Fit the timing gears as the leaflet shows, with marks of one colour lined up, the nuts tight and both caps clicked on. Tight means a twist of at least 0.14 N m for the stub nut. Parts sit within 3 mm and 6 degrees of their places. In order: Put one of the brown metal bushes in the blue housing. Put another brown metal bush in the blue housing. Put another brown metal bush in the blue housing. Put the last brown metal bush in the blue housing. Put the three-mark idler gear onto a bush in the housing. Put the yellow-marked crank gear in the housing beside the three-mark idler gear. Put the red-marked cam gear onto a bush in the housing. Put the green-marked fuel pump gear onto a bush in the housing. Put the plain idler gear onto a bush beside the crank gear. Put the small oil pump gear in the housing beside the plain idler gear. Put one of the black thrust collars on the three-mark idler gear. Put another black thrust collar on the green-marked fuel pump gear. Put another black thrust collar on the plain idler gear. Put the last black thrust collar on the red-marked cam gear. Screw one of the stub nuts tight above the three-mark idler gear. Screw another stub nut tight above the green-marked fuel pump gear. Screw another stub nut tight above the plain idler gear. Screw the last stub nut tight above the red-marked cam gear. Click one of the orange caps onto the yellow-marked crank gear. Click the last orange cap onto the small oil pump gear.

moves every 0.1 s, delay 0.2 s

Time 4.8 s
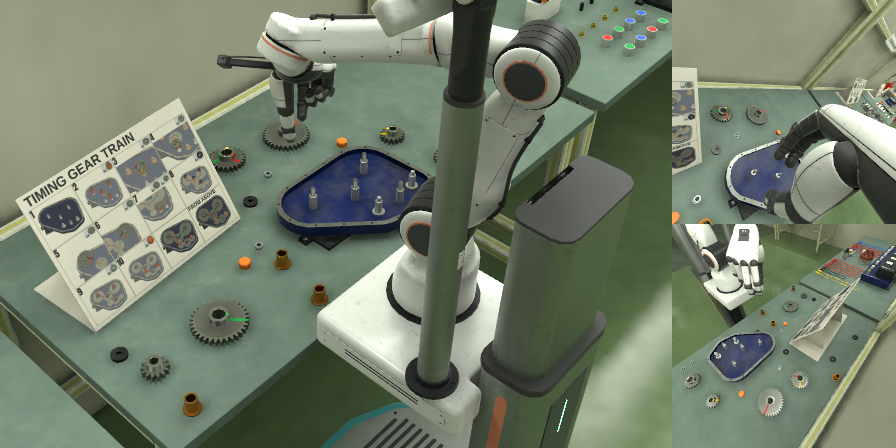C543 R478751596499600502511498599045t521532677i534598678m509598678r486557594l470556585e570669513

R477510443497534499500t500509499i500498499m500496499r500500499l500500499
R476512441496536499500t499498501i500504500m500503501r500500502l500500501
R477514441496536500500
R477516442496535500500i500503501
R478518442496531500500t500498500
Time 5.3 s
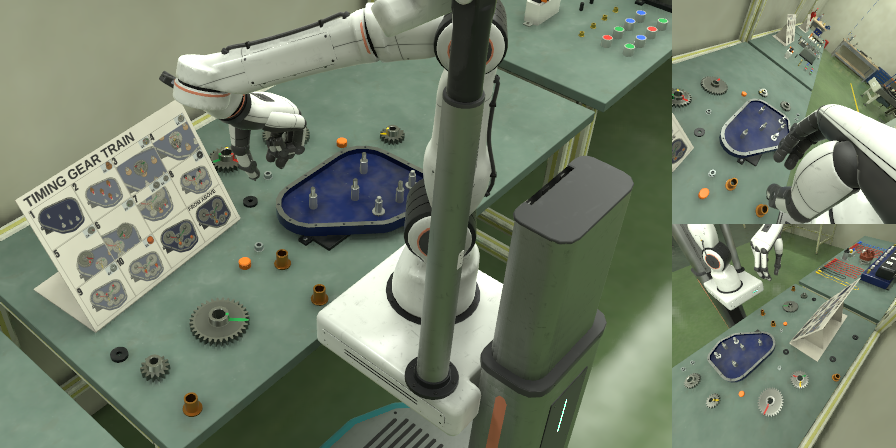C543 R466755567499600503567498574033t522540676i533594677m509595677r486557593l470556584e548664526

R478520443496525500500
R478522443496515500500
R479524444496506500500
R480526445
R480528446497500501500
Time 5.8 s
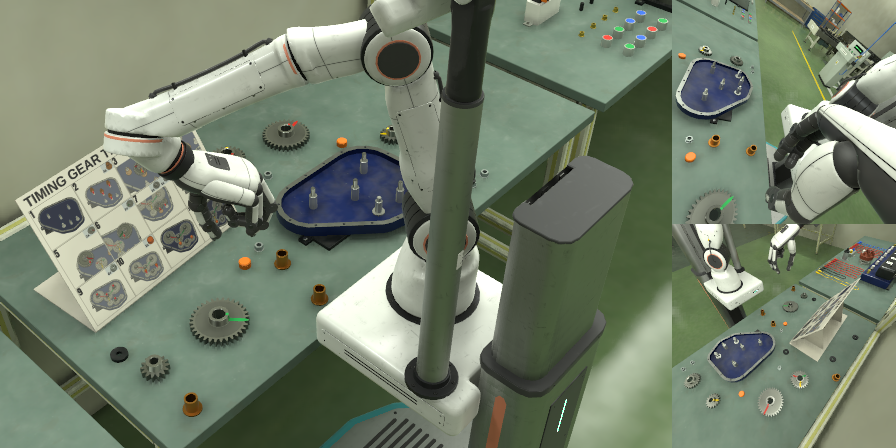C543 R453765536500600503595499532040t521536676i533597678m509597678r486557594l470556584e521667525

R480531448
R480535450
R482540453
R484544458
R487550465
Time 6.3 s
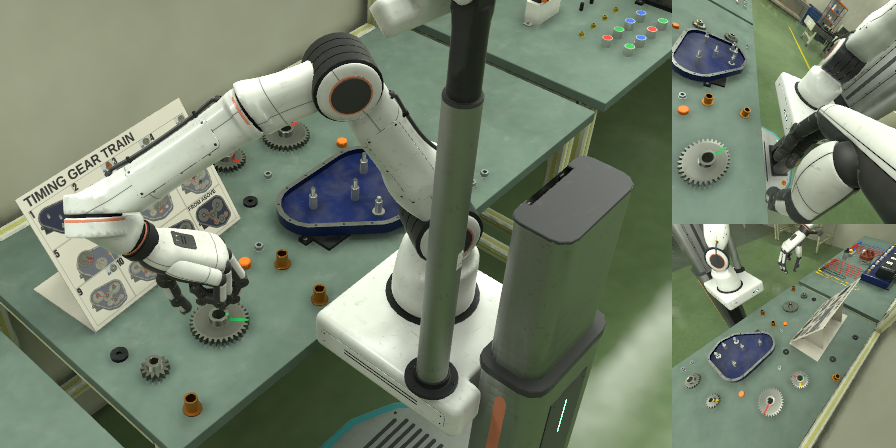C543 R441784505501600503595498530040t521536676i533597678m509597678r486557594l470556584e502675515

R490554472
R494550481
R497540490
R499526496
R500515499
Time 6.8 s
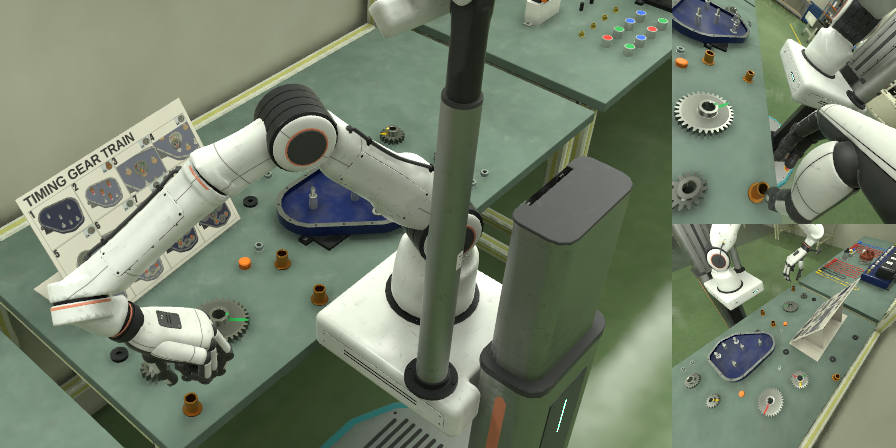C543 R435811489501600503595498530040t521536676i533597678m509597678r486557594l470556584e486689504

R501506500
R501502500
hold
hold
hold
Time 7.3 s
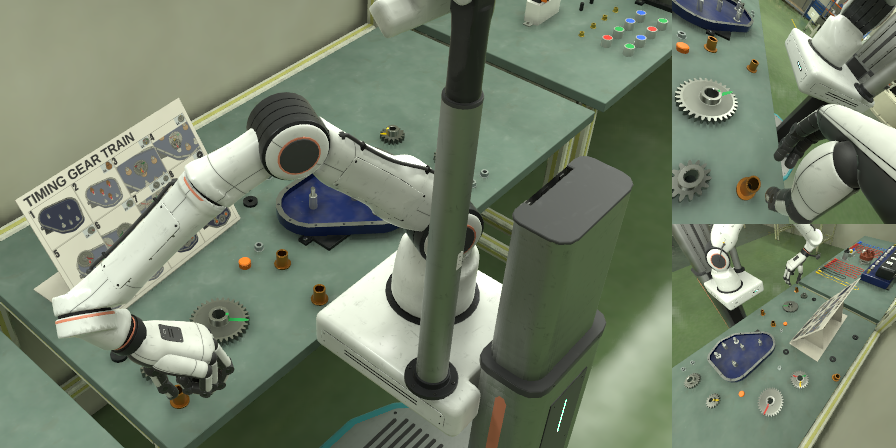C543 R435817488500600501595500530040t521536676i533597678m509597678r486557594l470556584e484692503

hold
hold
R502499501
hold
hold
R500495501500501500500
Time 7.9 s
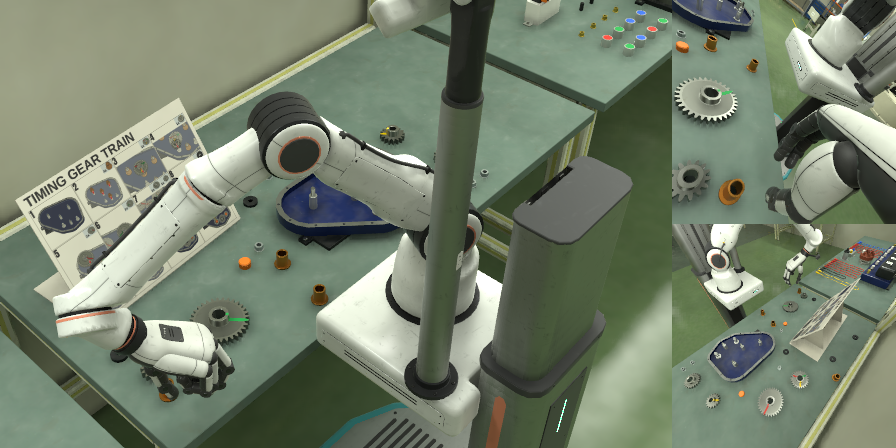C543 R435817488500600500595500530040t521536676i533597678m509597678r486557594l470556584e484692503

R497492503500503500500
R485492511500507500500
R474496518500510500500
R473504519500509500500
R480511515500507501500
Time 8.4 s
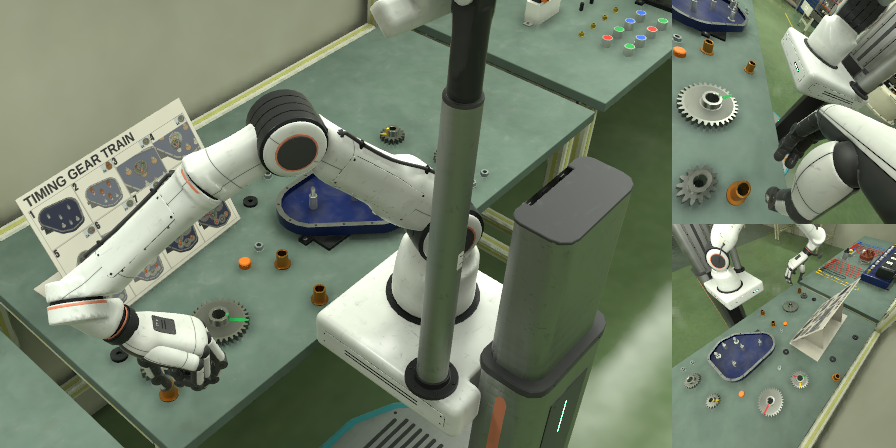C543 R430814491500600500597500523040t521536676i533597678m509597678r486557594l470556584e483692505

R489511508500505501500
R497507503500503501500
R501503501
hold
hold
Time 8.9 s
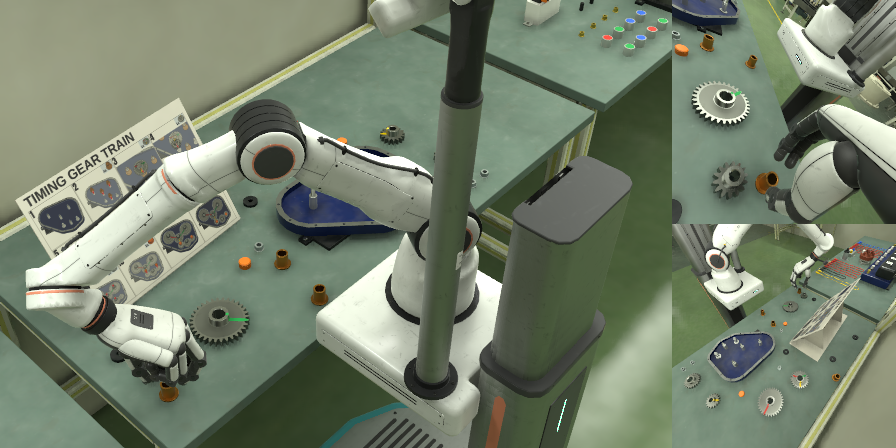C543 R423819497500600500599500513040t521536676i533597678m509597678r486557594l470556584e476699509

hold
R500506499t500503500i500496500m500497500
R500513499t500505500i500494500m500495500
R501516500i500494500m500495500
R501513501t500504500i500494500m500495500
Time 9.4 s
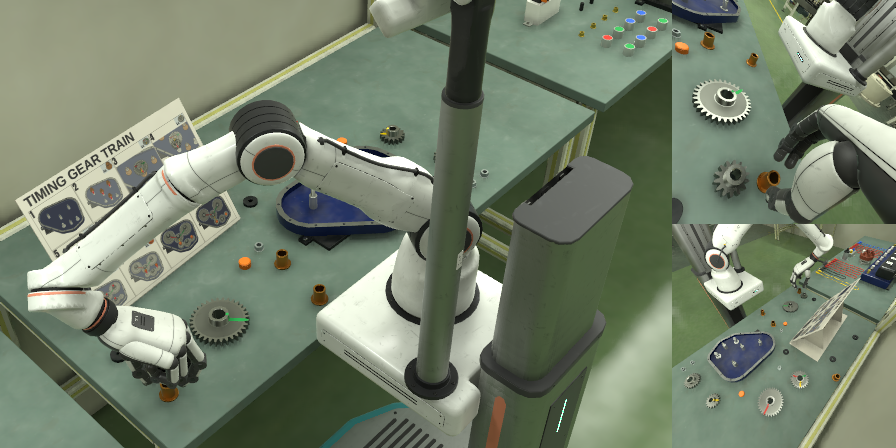C543 R423820497499600500599501513039t521536676i533596678m509597678r486557594l470556584e475699509

R501506501t500504500i500494500m500495500
R501501500t500504500i500494500m500495500
R501499500t500504500i500494500m500495500
Rt500504500i500494500m500495500
Rt500504500i500499499m500495500
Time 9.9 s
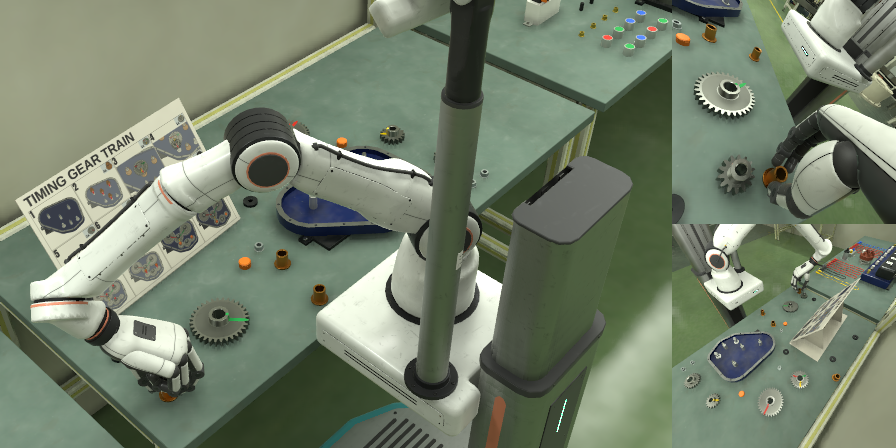C543 R422826497500600500599500513022t521543676i534586678m509588678r486557594l470556584e473702508

Rt500499500m500495500
Rt500504499i499495499m500499499
Rt501511497i499491499m500496498r500500497l501500498
R501499500t501516496i499491498m500495497r500500496l501501496
R501496500r500500496
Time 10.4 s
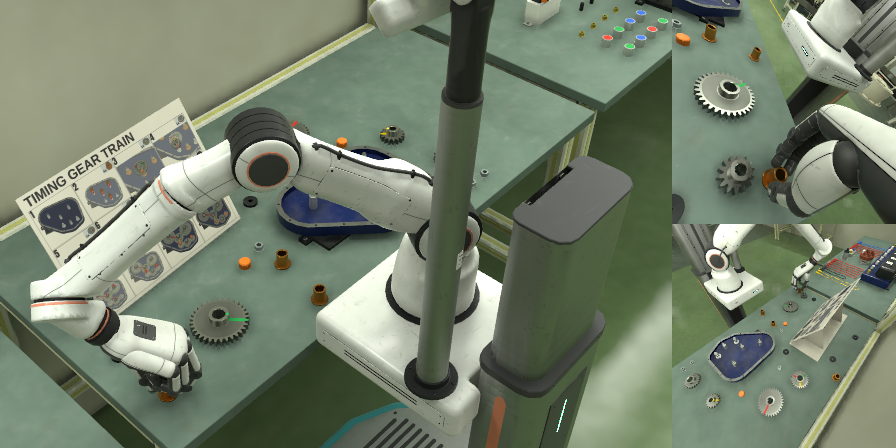C543 R422826497499600500599501513017t521544677i534583678m509583678r486557594l470556584e473702508

R502491502t502515496i498492497m500494497r500500496l501501496
R506479508500501500500r500500496l501501497
R512468517500503500500r500500496l500501497
R521465531500505500500t502516496i498491497r500501496l500501497
R529470542500506500500t503517495i498490497m499493497r500501496l500501497
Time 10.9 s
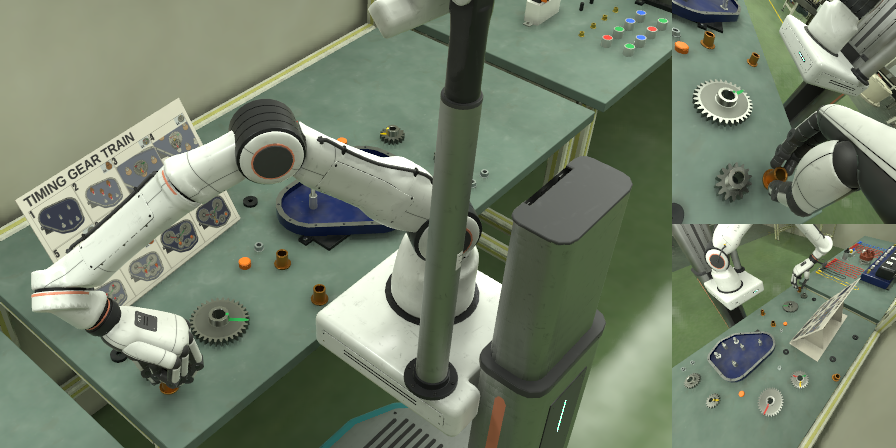C543 R424820499499600500599501512015t521546677i534582678m509583678r486557587l470557578e475699509

R533477548500506499500t503519494i498489496r499501496l500501497
R534481549501505499500t503520494m499492497r499501496l500501497
R535484550501506499500i498488496r499501497
R535486551501506498500r500502498l500501498
R535489551501505498500
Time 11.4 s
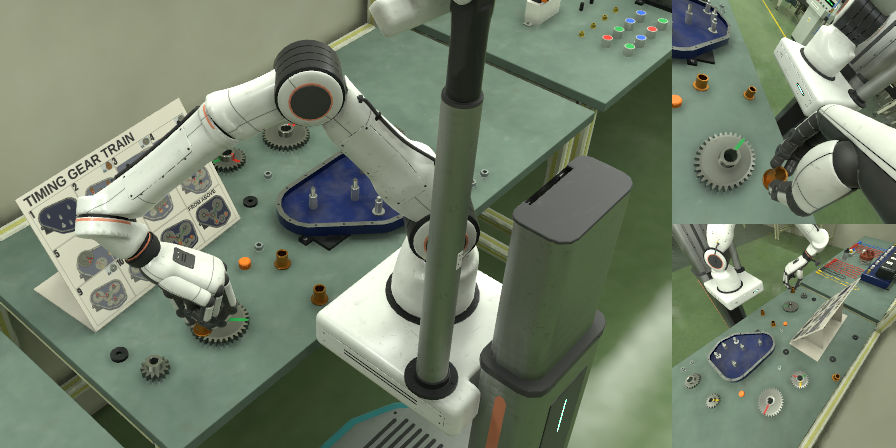C543 R438807520498600499600502502014t521546677i534582679m508583678r486558582l469559574e491682522

R535490552501506499500
R535491551501506499500r499502499
R535491551502505498500
R535492551502505498500
R535494552501506498500
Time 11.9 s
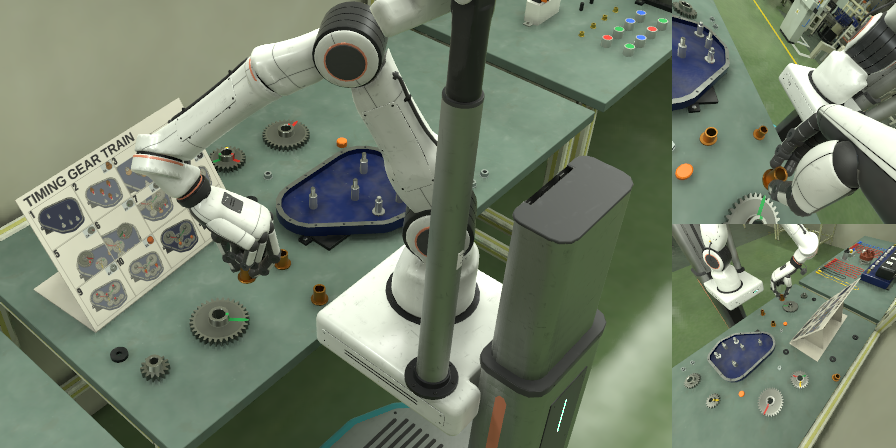C543 R458800551498600499600502490014t521546677i535582679m508583678r486561579l469560572e506673533

R535495552501506499500
R535495552502505499500
R535496551502505498500
R534498551501506498500
R535499552502506499500
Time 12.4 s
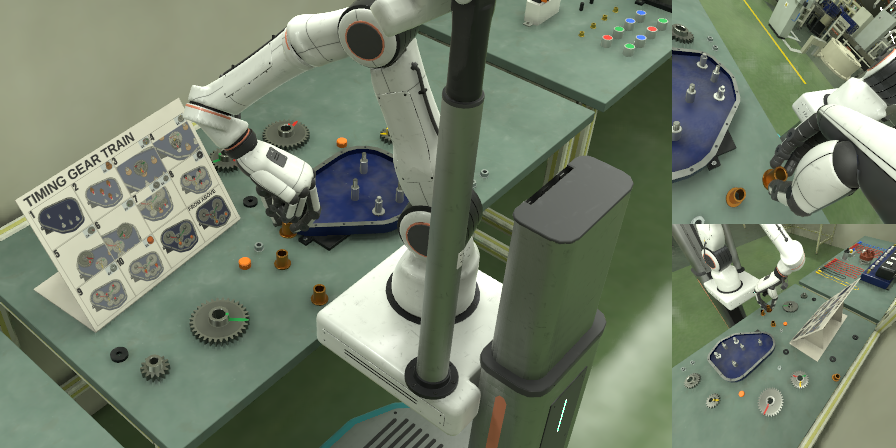C543 R475797577498600499598502481014t521546677i535582679m508583678r485561579l469560572e516669541

R535499553502505499500
R535500552502505499500
R535502552502506499500
R534505551501506499500
R533508549501505499500t504519494i497487495
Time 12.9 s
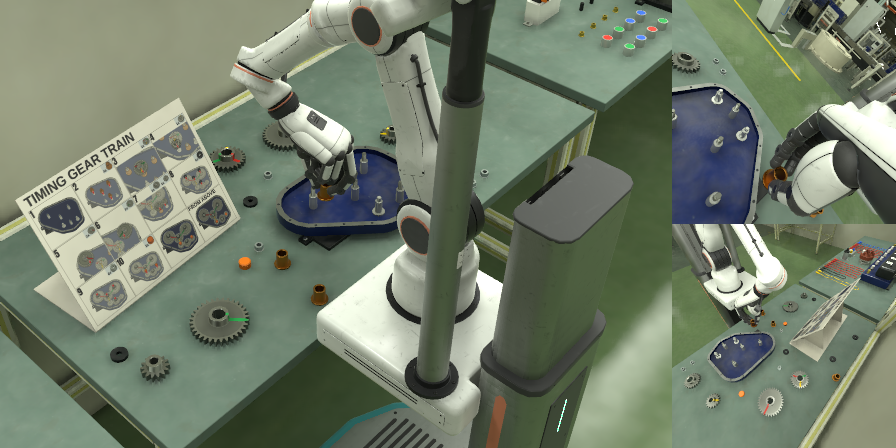C543 R494797605498600499596501471014t521547677i535582679m508583678r485561579l469560572e520670551

R526512539502504499500
R517513526502503499500
R509511514
R505507507
R502503502
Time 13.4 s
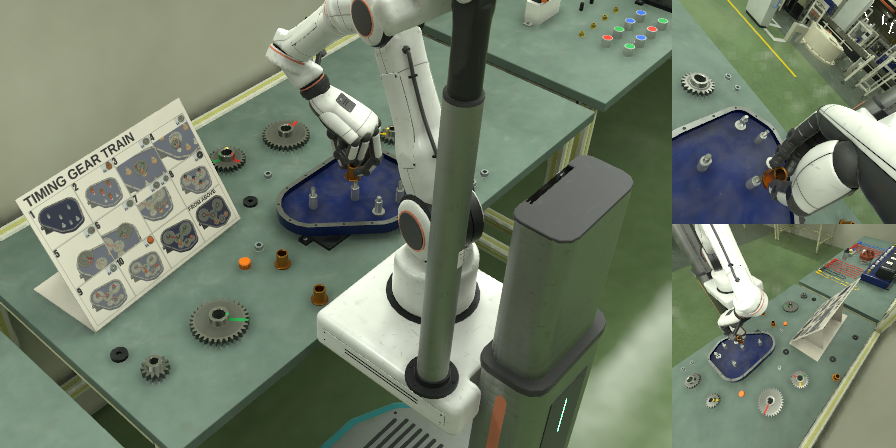C543 R509803628499600499592501462014t521546677i535581678m508582678r485561579l469560572e521676565

hold
hold
hold
R501502501501500498500
R501506502502500496500
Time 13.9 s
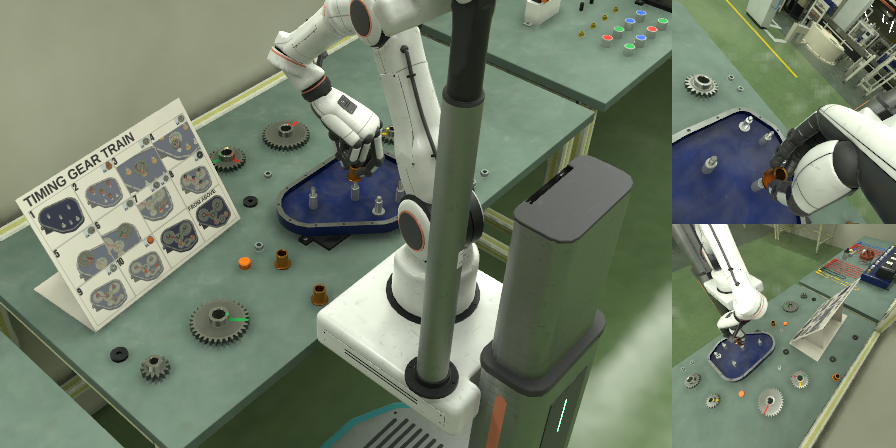C543 R510804629499600500592501462014t521546677i535581678m508582678r485561579l469560572e520677566

R500510501
R500513500m500494497
R501512499
R501509499
R500507499
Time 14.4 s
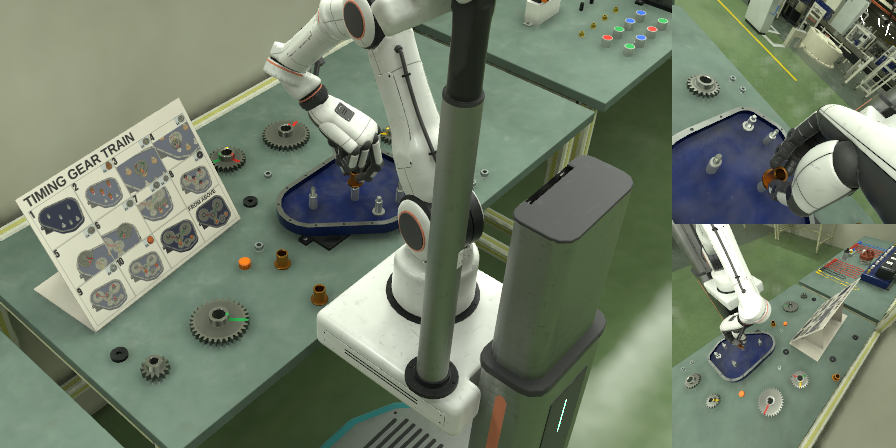C543 R510810630503600502592498462014t521546677i535581678m508582678r485561579l469560572e518679569

R500506499
R501509499
R501513500
R501514500
R501512500
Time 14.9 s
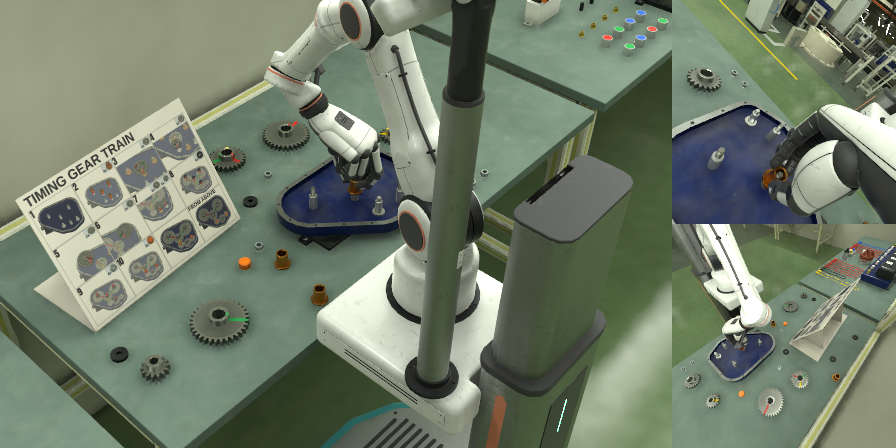C543 R510815630503600502592498462014t521546677i535581678m508582677r485561579l469560572e516681571

R501509500i496486495m500494498
R501505500
R501502500
hold
hold
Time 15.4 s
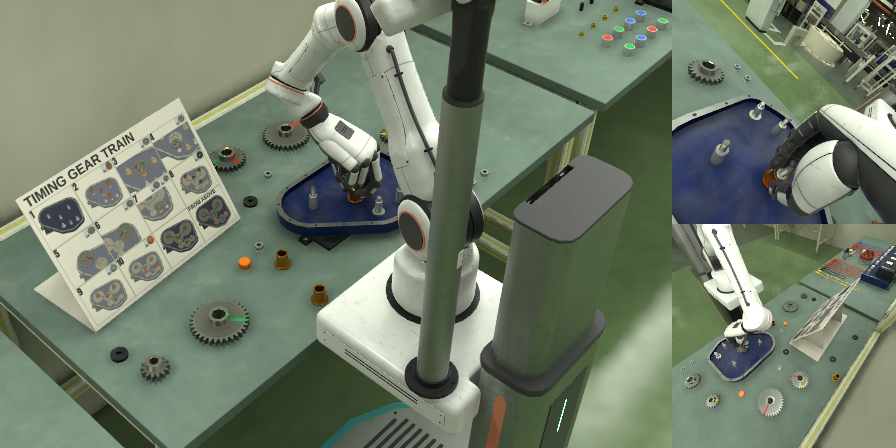C543 R510820630503600502592498462014t521546676i534581678m509583678r485561579l469560572e514684574

Rt502510498i499493498m500497499
R500500499t500501500i500499500m500499500
Rt500499500i500501500m500501500
R501499500t500499500i499502500m500502500
R501494500t500498500m500502500
R500486497t500498500i500503500m500503500
R497475486t501492499i500510499m500509499r500498505l501498504
R494469473t501491500i500513500m500512500l500499505
R490476458499500501500t501494500i500510500m500509500r500497510l500498505
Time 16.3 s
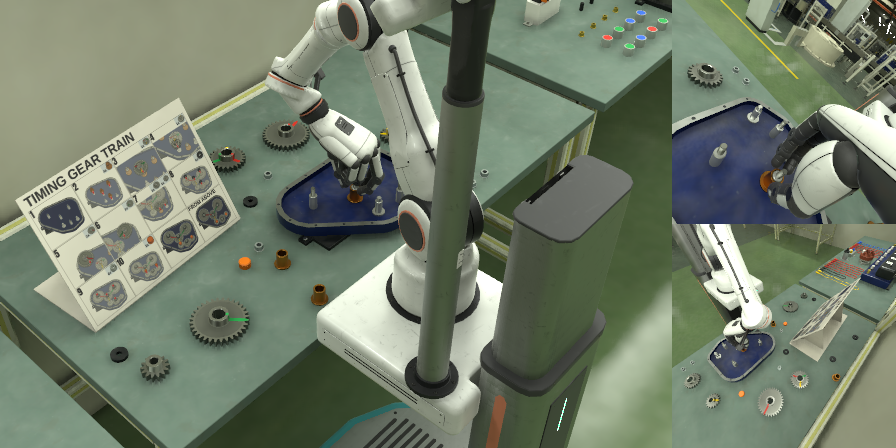C543 R510816629503600502592498462022t520542677i533585679m509587678r485561579l469560572e515682572

R487488447r500499506l501497505
R485497442r500500505l501497505
R485501442r500500503l500500504
R486504442499501501500t500501500r500500503l501500502
R486505443r500500503l501500503
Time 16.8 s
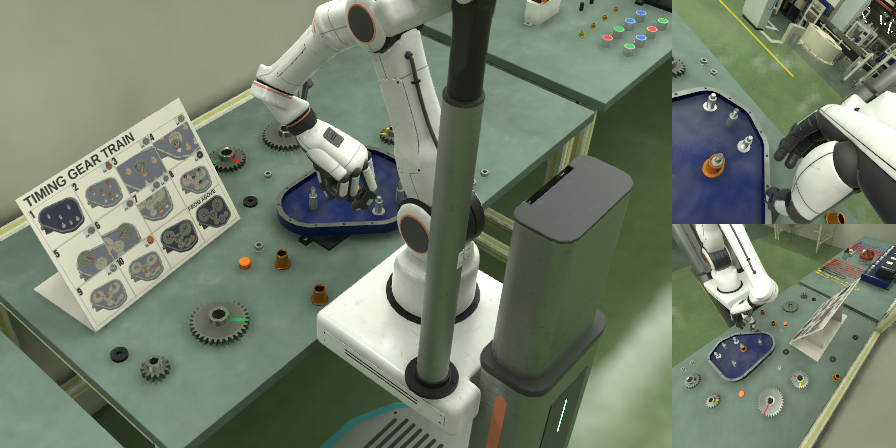C543 R503808604502600502592499462041t521535677i533597679m509597678r486558590l469555581e519673556

R486507443498500501500r500499502l501500502
R486509443l501500502
R487511445
R488513449497500502500
R491515463
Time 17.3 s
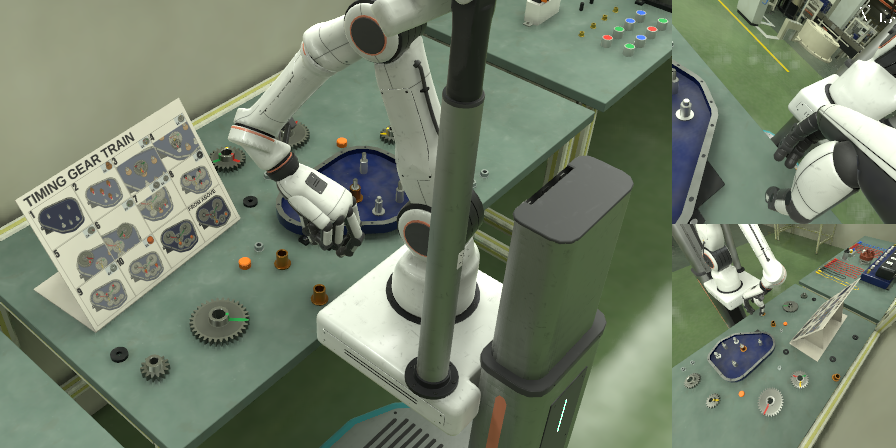C543 R495812572502600503592500462040t522536677i533597679m509597678r486557594l470556584e519669543

R495514477
R498511488
R499507495
R500503499
hold
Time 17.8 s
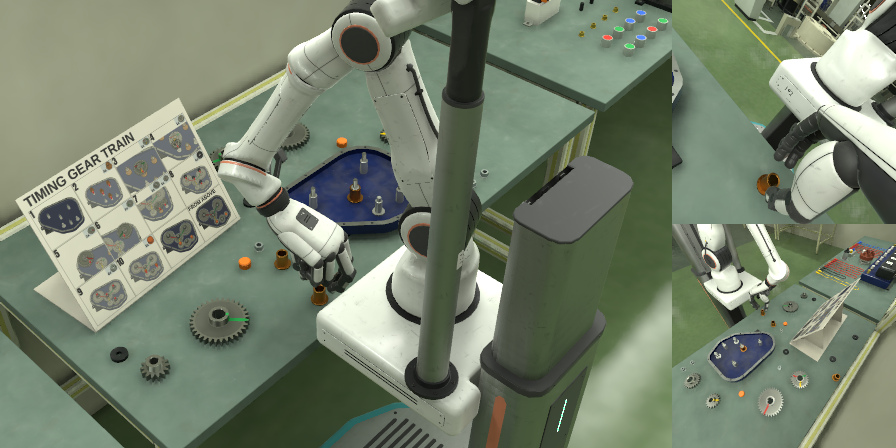C543 R491818557501600502592500462040t521536677i533597679m509597678r486557594l470556585e514670540

R501500500
hold
hold
hold
R500506500t500505500i500493499m500495500
R500513500500501501500
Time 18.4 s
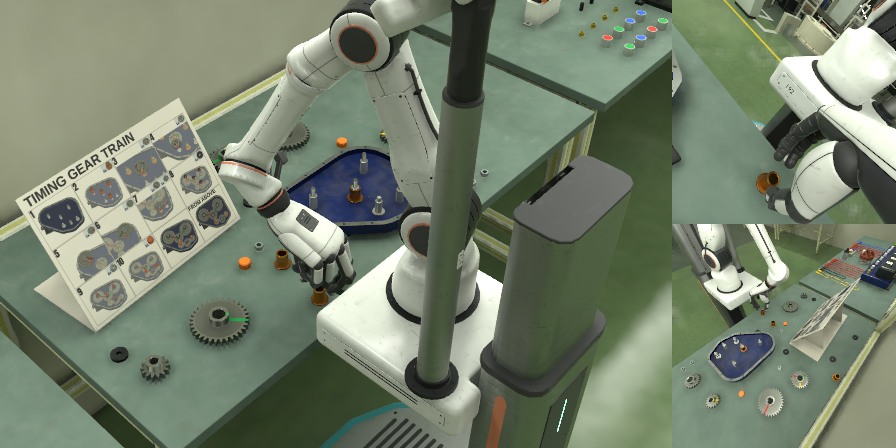C543 R491819557500600500592500462040t522536677i533597679m509597678r486557594l470556585e513670540

R500515500t500505500i500494500m500495500
R501512500t500504500i500496500m500495500
R501506500500500500500t500504500i500496500m500495500
Rt500504500i500495500m500495500
Rt500504500i500495500m500495500
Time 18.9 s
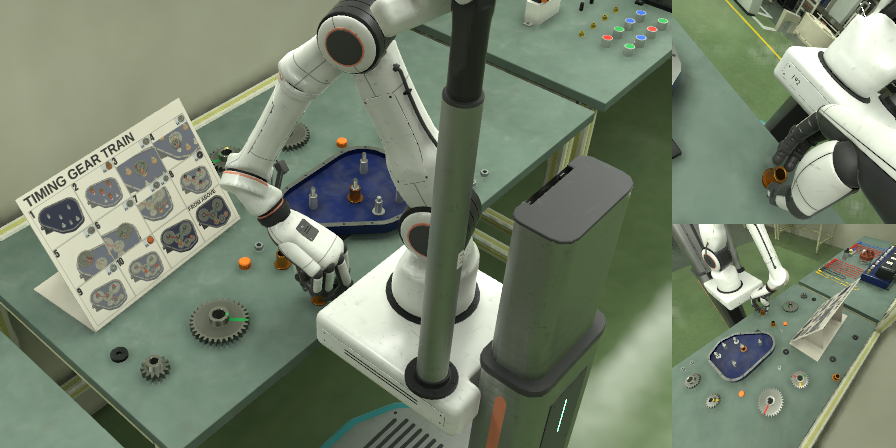C543 R491826557500600500592501461026t522542677i533589678m509590678r486557594l470556585e508673542

Rt499505500i500495500m500495500
R501500500t499500500i500497500m500495500
Rt500504499i500498499m500499499
Rt501511497i499495498m500496498r500501497l500500497
Rt502519494i499493497m500494496r500500496l501500496
Rt502520494i498491497m500492496r500500496
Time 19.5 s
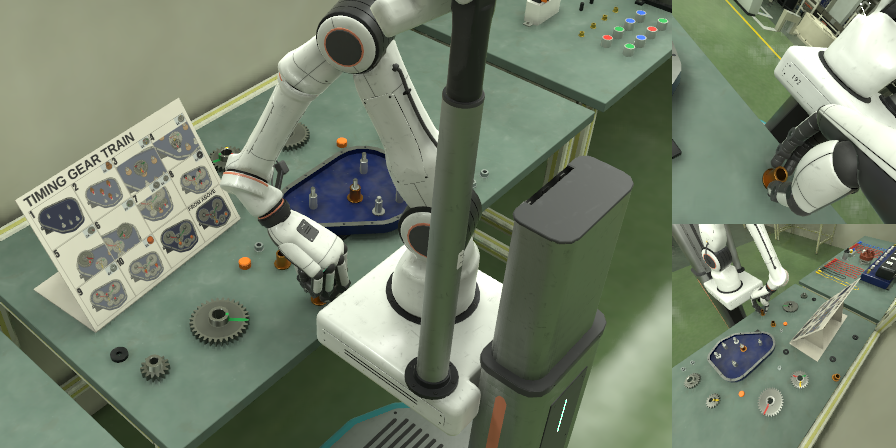C543 R491826557499600501592501461018t521545677i534584679m509584679r486557594l470556585e508673543

R501496500m500491496r500500496l501501496
R501491501500499500500i498490497r500500496
R504479505500496500500r500501496l501501497
R508466511500493500500r500501496l500501497
R515462524500490500500
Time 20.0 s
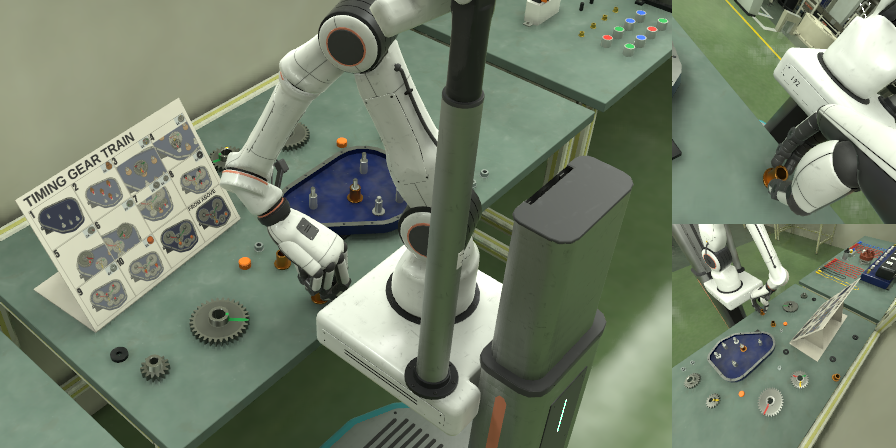C543 R491825557499600500592501461015t522547676i534584678m509584677r486557588l470556579e509672542

R523464536501488500500r500501496l500501497
R529470544501488499500
R531476547501488498500r500501497l500501497
R531481549502488498500r499502498l500501498
R532484550502487498500
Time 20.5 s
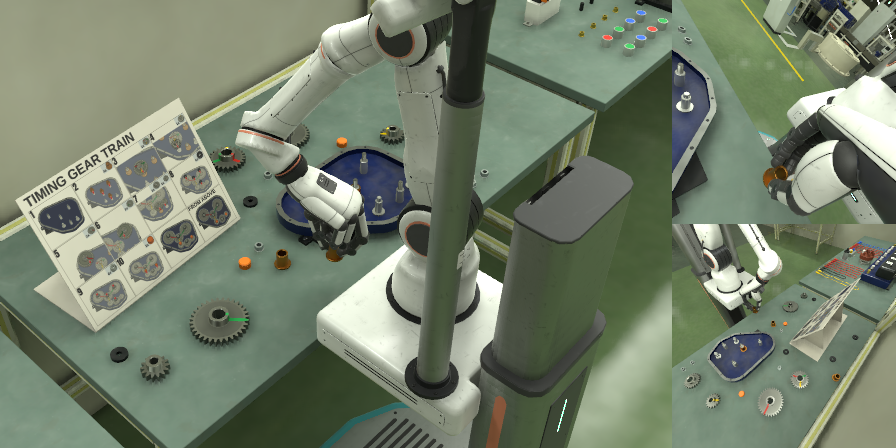C543 R498807569498600500597502478015t522547676i534583678m509584677r486558582l470558575e529666536

R533488551502487498500
R533491552502487498500r500502499
R532494551502488498500
R532497551503488498500
R532502551503487498500
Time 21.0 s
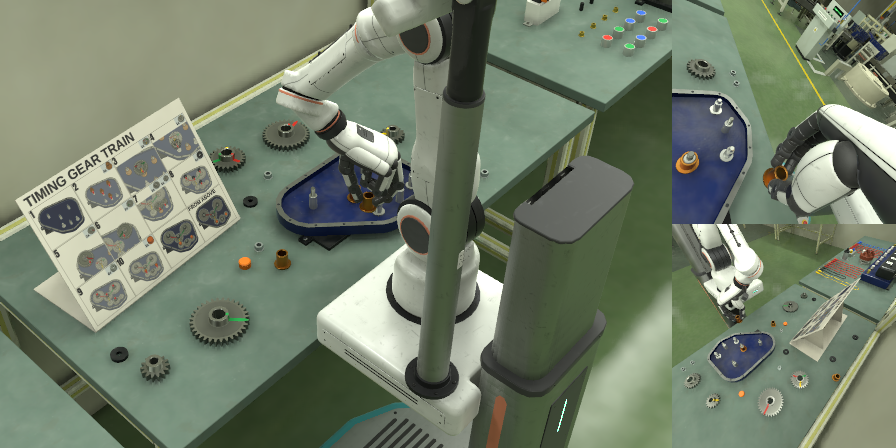C543 R517797600498600498600502504015t522547676i534583678m509584677r486560580l469559572e537664535

R530507547503488498500
R523512535502491498500
R514515521502493498500
R507512511503496499500
R503508504502498499500
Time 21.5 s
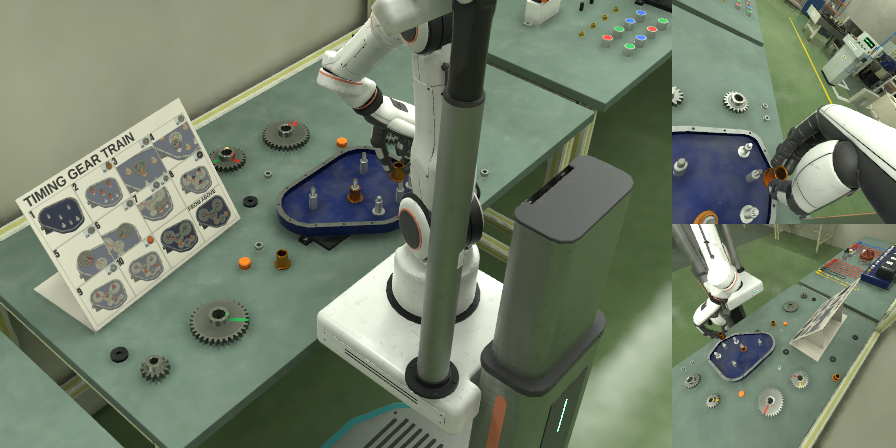C543 R532799624498600499597502524015t522547676i534583678m509584677r486561579l469559572e536666543

hold
hold
R500499500
R500500500501500500500
hold
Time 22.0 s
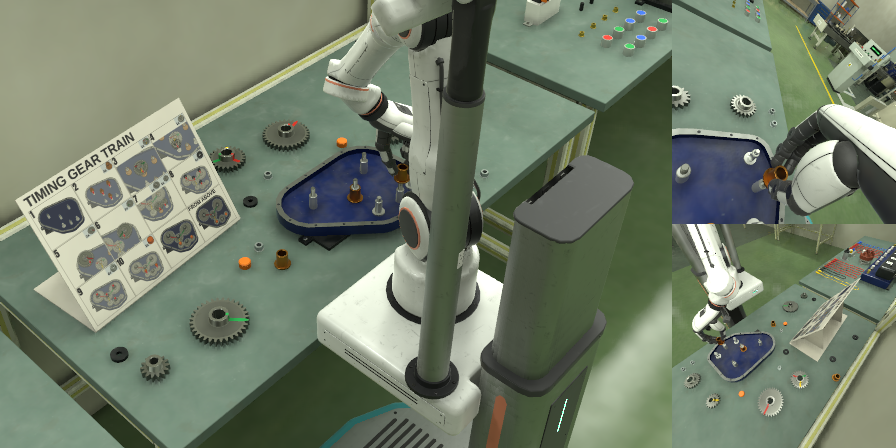C543 R535804628499600500596501529015t522547676i534583678m509584677r486561579l469559572e535666546

hold
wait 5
R499502499501500500500
R498506498502500500500
R499511498
R500514500
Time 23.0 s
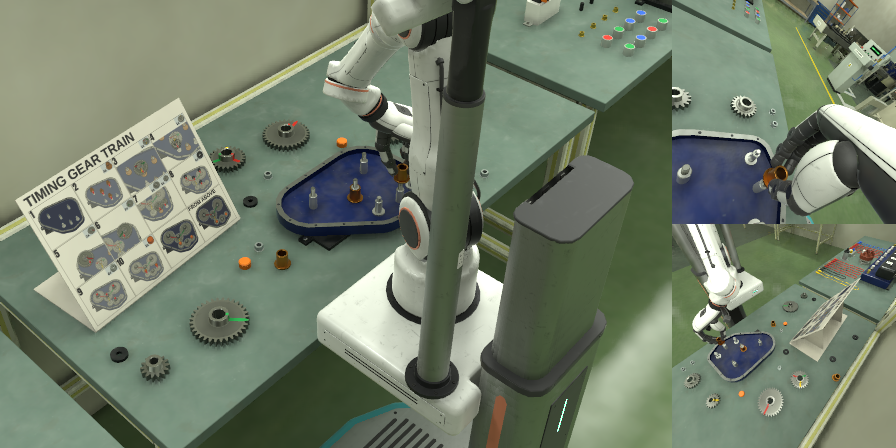C543 R535805628499600502596500529015t522547676i534583678m509584677r486561579l469559572e535666546

R500512500
R500509500
R500507500
R500507500
R500510499
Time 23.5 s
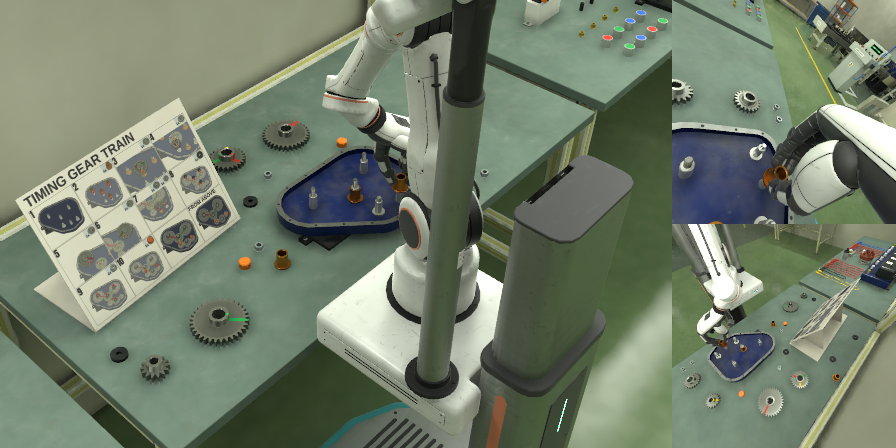C543 R535811628500600502596500530015t522547676i534583678m509584677r486561579l469559572e533668551

R500513499t503519494m499492497
R500513500
R500512500
R500509499
R501506499
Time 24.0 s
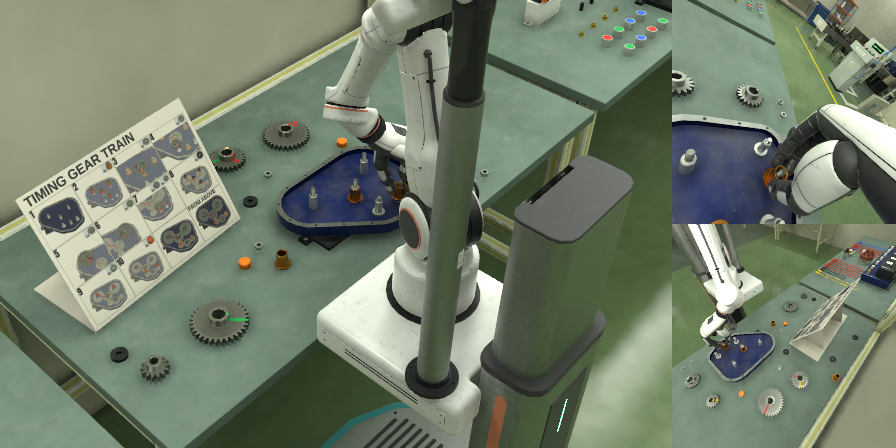C543 R534818628500600502596500529015t522548676i534584678m509584678r486561579l469559572e530670556

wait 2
R500501500
hold
Rt501514496i499492498m500494498
Rt500505499i500497499m500498499
R500500500t500499500i500501500m500501500
Rt500499500i499502500m500501500
R501498500t500498500i499502500m500502500
R501492499t500498500i500502500m500502500
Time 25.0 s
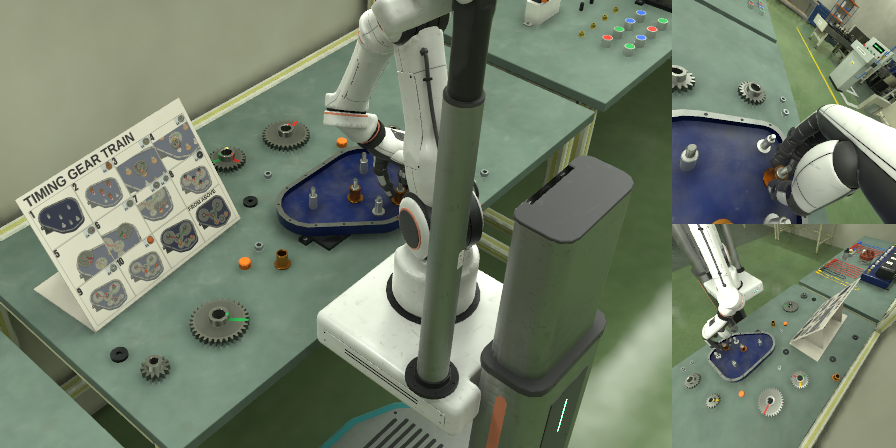C543 R534820628500600503596500529017t522546677i534585678m509585678r486561579l469559572e529671558

R499483498t500495500i500506500m500506500r500499502l500499502
R492467494t500490500i500511500m500511500r500500505
R482456487t500493500r500497508l501497507
R467463476t499496500r500499504l501498504
R455480468r500496506l502497505
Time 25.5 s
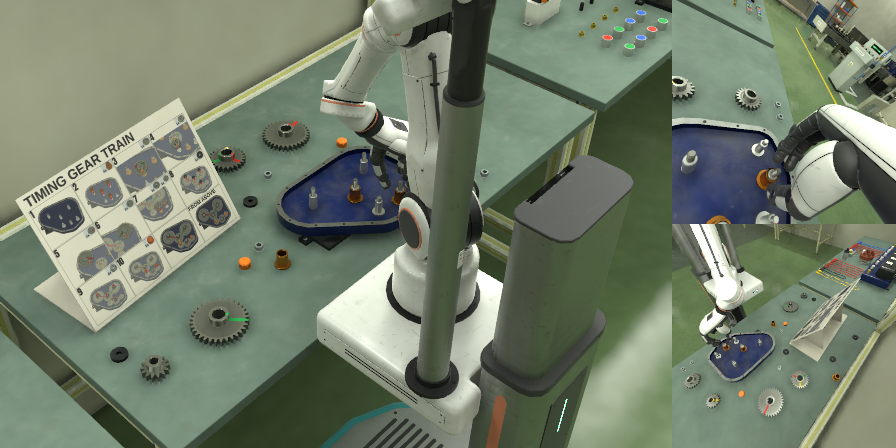C543 R533812627499600503596500529030t522540677i534592678m509592678r486561582l469558574e532668551

R450494464r500498507l501498504
R448500463498500501500
R448505463497499501500r500500503l500500502
R448508463l500501502
R449512463r500500501
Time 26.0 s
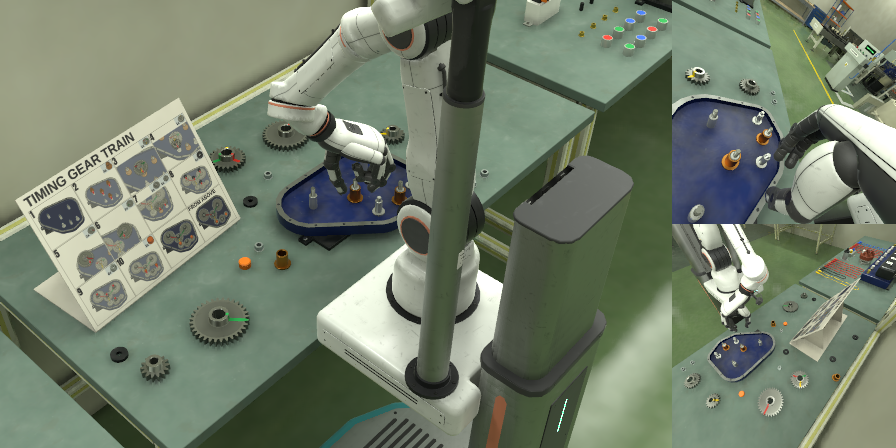C543 R507802608501600504596498529040t521536677i534597678m509597678r486557593l470554582e531666540

R449514464l500501502
R451518465497500502500
R454522467
R466524475
R480522485
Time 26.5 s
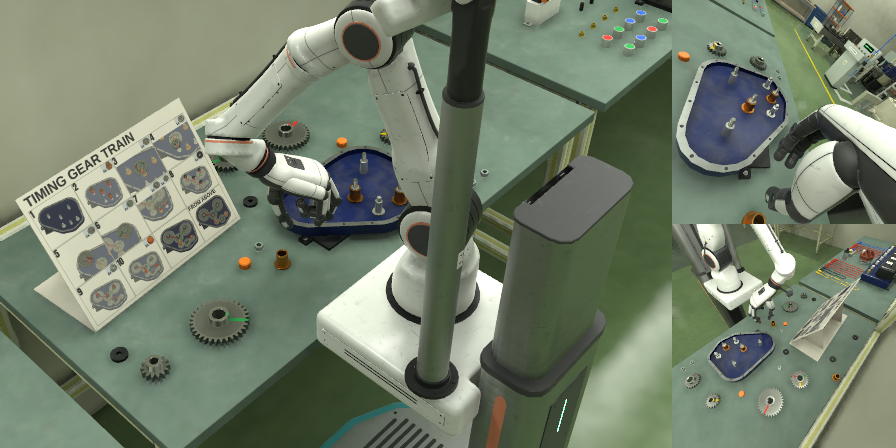C543 R479810588501600502595498530040t521536677i534597678m509597678r486557594l469555584e515670541

R491517493
R497510497
R500504499
hold
hold
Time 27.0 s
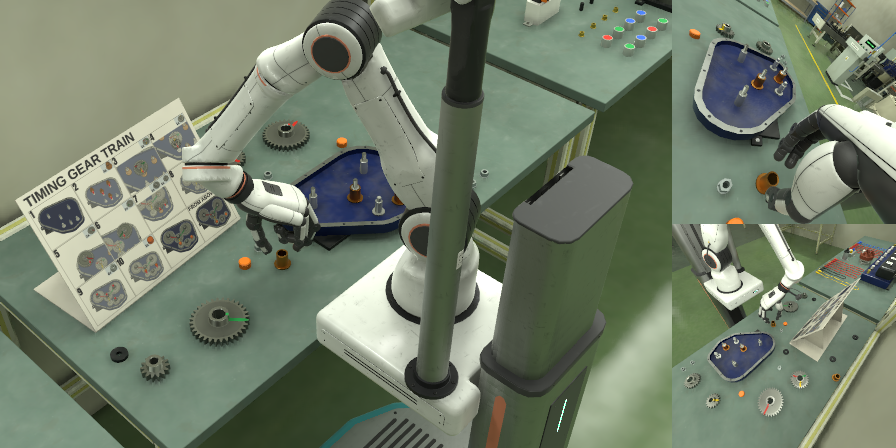C543 R470819582500600501595500530040t521536677i534597678m509597678r486557594l469556584e503676542

R501507501499500501500t500503500i500496500m500498500
R501514501t500506500i500494500m500495500
R501515500i500494500
R501512500t500505500i500494500m500495500
R501507500t500504500i500494500m500495500
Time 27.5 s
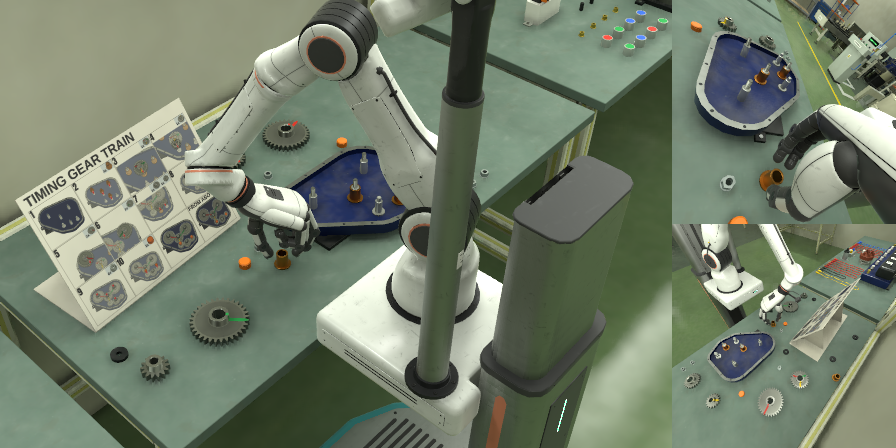C543 R470822582499600500595501530034t521539677i534594678m509595678r486557594l469556584e501677543

Rt500504500i500494500m500495500
Rt500505500i500494500m500495500
Rt500505500i500494500m500495500
Rt500500499i500498499m500495500
Rt500504499i499496499m500499500
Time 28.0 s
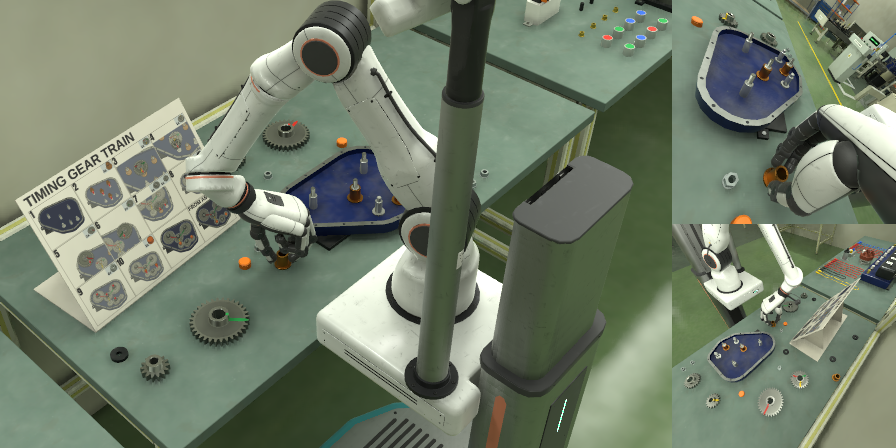C543 R470826582499600500595501530019t521545677i534585679m509586678r486557594l469556584e499678544

Rt501512497i499494498m500497498r500501497l501500498
Rt501517496i499493498m500496497r500500496l501501496
R501499500r500500496
R501496500i498492497m500494497r500500496l501501496
R501490501500499500500t502514496r500500496l501501497
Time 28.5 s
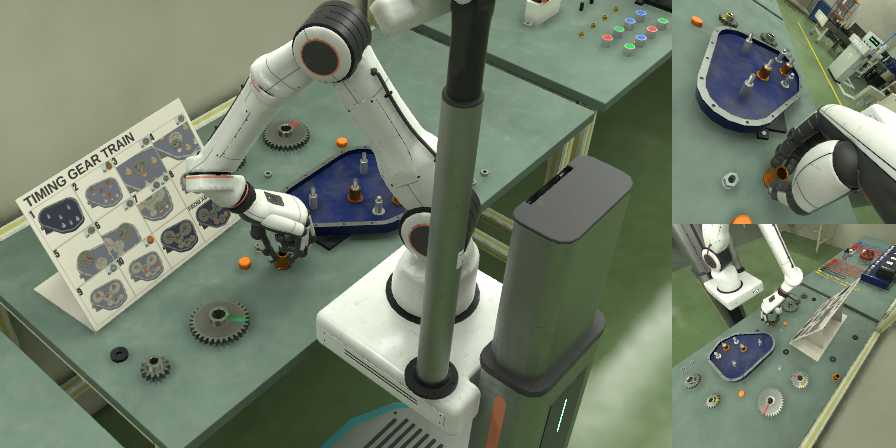C543 R470826582499600500595501530016t521547677i534583679m509585678r486557591l470556582e499678544

R502475504500493500500r500500496l501501497
R505460509500487500500r500501496l500501497
R510453521500483500500t503516495i498491497m500493497r499501496l500501497
R515454535500480500500t503518495i498490497m500492497r499501496l500501497
R520462546501480500500t503519494i498489497m499491497r499501496l500501497
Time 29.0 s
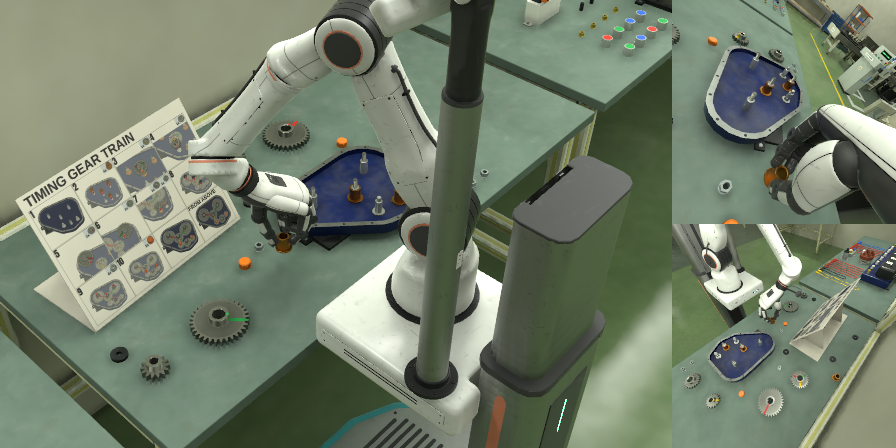C543 R471816584499600500592501540015t521547677i534583678m509585677r486557586l470558577e507673541

R522471553501479500500l500501497
R523484556502479499500r500502498
R523496555502480499500
R517509541502484499500
R511516525503489499500r499502499
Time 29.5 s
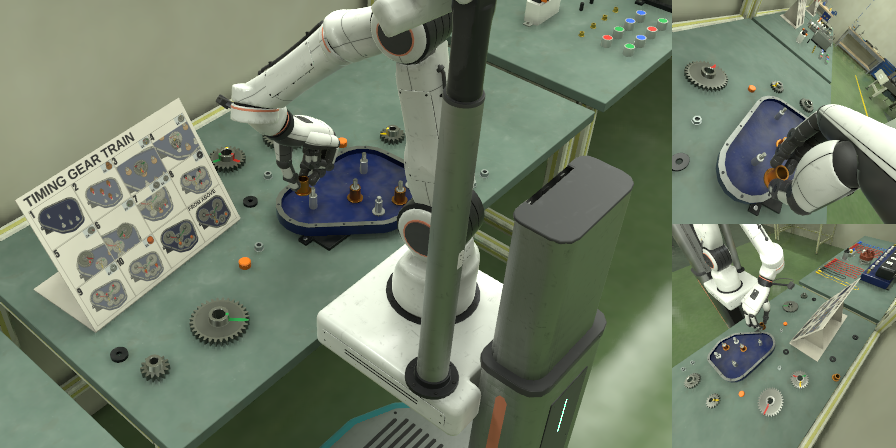C543 R482797612498600498567502574014t521548676i534583679m508585678r486559580l469559572e528666538

R506515511503493500500
R502510504503496500500
R501505500
hold
hold
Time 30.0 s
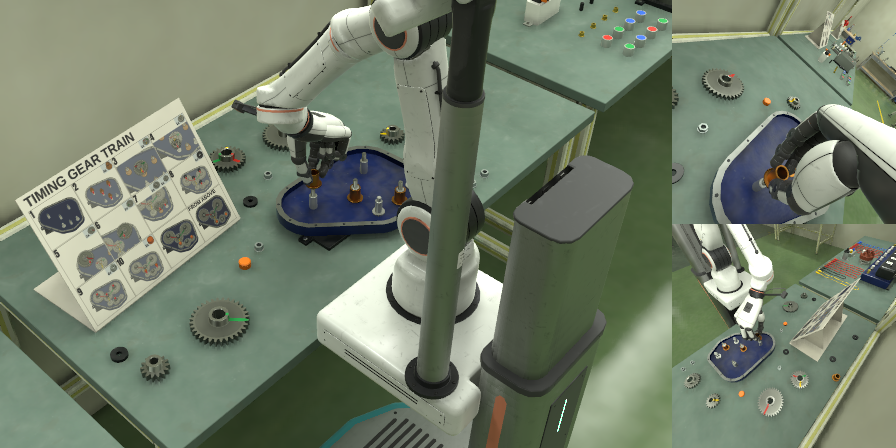C543 R486804622499600500554501584014t521548676i534583679m508585678r485561579l469560572e528666541

hold
R500503500502500500500
R499506499504500500500
R499510499503500501500
R500513500
